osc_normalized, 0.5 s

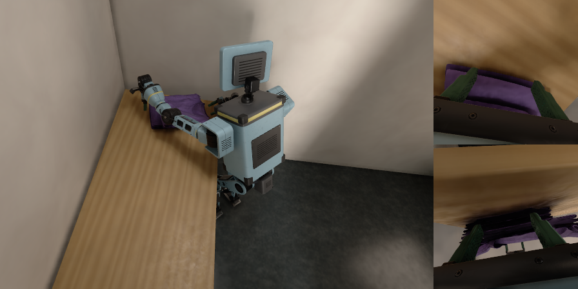R 458 -73 43, 35 77 -54, -91 42 0, 80. L 684 361 114, 2 8 -100, 91 -41 -1, 90. Base. Camera -512 907 1436, 39 -46 -80, -61 -78 16

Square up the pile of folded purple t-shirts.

[-0.003, -0.002, -0.008, 0.000, 0.000, 0.000, -0.45, 0.006, 0.003, -0.223, 0.000, 0.000, 0.000, -0.64, 0.000, 0.000, 0.000]
